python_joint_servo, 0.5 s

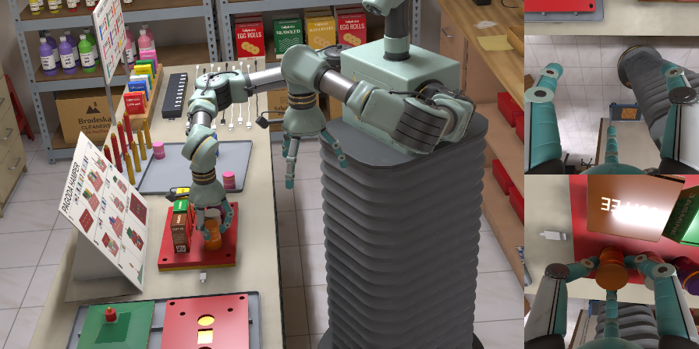R joints 88 23 -95 84 -123 101 -8, 553 -105 72, 0 0 -100, -79 -61 0, 38, tips 0 -27 146, 25 14 147, -22 13 146. L joints 115 37 -84 108 -111 130 -62, 422 163 329, 0 0 -100, 0 -100 0, 142, tips 0 82 147, 71 -41 147, -71 -41 147. Torso joints 373. Base. Camera 1207 1390 1124, -42 -77 -49, -85 52 -8
right.servo_j([1.530, 0.405, -1.653, 1.465, -2.147, 1.767, -0.138])
right.gripper.move(0.038)
right.move_thumb(0.000, -0.027, 0.146)
right.move_index(0.025, 0.014, 0.147)
right.move_middle(-0.022, 0.013, 0.146)
left.servo_j([2.006, 0.648, -1.465, 1.879, -1.939, 2.266, -1.086])
left.gripper.move(0.142)
left.move_thumb(0.000, 0.082, 0.147)
left.move_index(0.071, -0.041, 0.147)
left.move_middle(-0.071, -0.041, 0.147)
torso.move(0.373)
base.move(0.000, 0.000, 0.000)

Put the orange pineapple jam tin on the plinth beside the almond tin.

right.servo_j([1.515, 0.403, -1.657, 1.457, -2.154, 1.753, -0.135])
right.gripper.move(0.023)
right.move_thumb(0.000, -0.021, 0.144)
right.move_index(0.017, 0.009, 0.144)
right.move_middle(-0.016, 0.010, 0.144)
left.servo_j([2.006, 0.648, -1.465, 1.877, -1.939, 2.266, -1.087])
